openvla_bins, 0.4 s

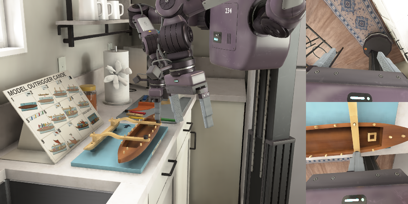R 19 58 1349, 0 97 25, 23 -24 94, 0. L 100 44 858, 22 96 19, -52 -5 86, 110. Base. Camera 487, 0 -97 -25

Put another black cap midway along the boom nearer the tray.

109 104 158 128 128 128 58 129 128 128 128 128 128 255 128 128 128
